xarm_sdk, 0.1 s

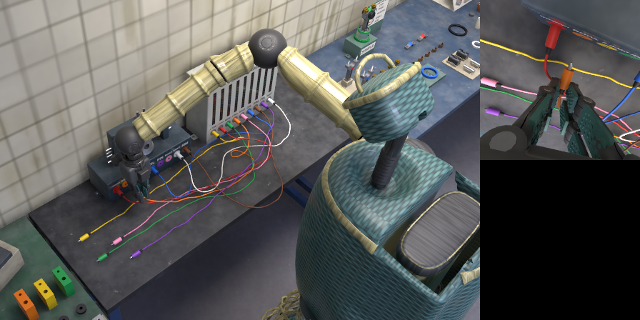R 674 262 903, -10 -1 -99, 3 -100 1, 12. Base. Camera -266 881 2312, 44 -51 -74, -70 -71 7
arm.set_servo_cartesian([674.4, 262.0, 902.6, 179.6, 5.9, 1.9])
arm.set_gripper_position(94)
base.move(0.0, 0.0, 0.0)

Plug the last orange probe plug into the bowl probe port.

arm.set_servo_cartesian([684.4, 262.5, 889.4, 179.6, 5.9, -1.1])
arm.set_gripper_position(0)
